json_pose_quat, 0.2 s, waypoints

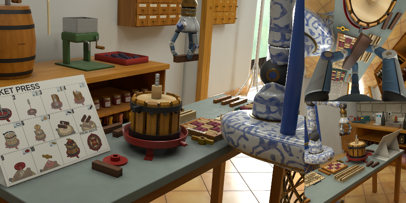R 369 138 342, 1 -1 -100, 96 -27 1, 45, tips 0 -19 146, 31 18 146, -31 18 146. Base. Camera -482 1504 572, 57 -78 -25, -80 -60 4
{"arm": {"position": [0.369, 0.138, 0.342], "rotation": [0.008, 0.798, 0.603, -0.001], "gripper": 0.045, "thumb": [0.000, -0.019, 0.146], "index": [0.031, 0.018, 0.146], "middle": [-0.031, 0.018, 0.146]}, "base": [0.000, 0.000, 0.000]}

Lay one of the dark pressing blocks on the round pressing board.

{"arm": {"position": [0.363, 0.204, 0.341], "rotation": [0.005, 0.768, 0.640, 0.002], "gripper": 0.030, "thumb": [0.000, -0.007, 0.140], "index": [0.030, 0.010, 0.145], "middle": [-0.029, 0.009, 0.144]}}
